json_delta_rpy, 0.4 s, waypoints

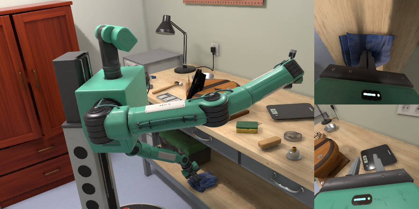R 762 207 1034, 4 86 -50, 100 -5 0, 40. L 317 520 279, 46 20 -87, 79 35 50, 3. Camera 521 -1220 1536, -22 90 -38, 98 19 -11

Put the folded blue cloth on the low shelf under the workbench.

{"right": {"position": {"x": 0.1, "y": 0.4, "z": -0.2}}, "left": {"position": {"x": -5.8, "y": -3.6, "z": 17.2}, "grip": 0.04}}
